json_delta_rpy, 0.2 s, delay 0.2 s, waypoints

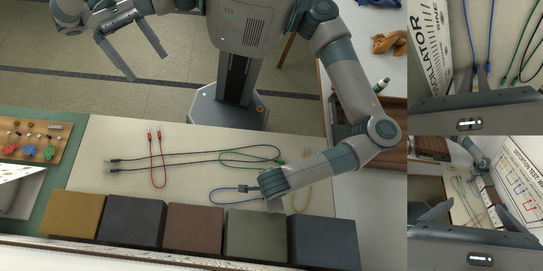R 465 -209 372, 37 71 -60, 93 -24 28, 128. L 639 261 17, -9 18 -98, -90 -43 0, 13. Camera 865 76 925, -39 -12 -91, -30 95 1

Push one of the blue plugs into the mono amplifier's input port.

{"right": {"position": {"x": -0.4, "y": 0.3, "z": 0.1}, "rotation": {"roll": 0.0, "pitch": -0.1, "yaw": 0.0}}, "left": {"position": {"x": -0.1, "y": -0.8, "z": 18.6}, "rotation": {"roll": -0.1, "pitch": -0.1, "yaw": 0.0}, "grip": 0.00}}
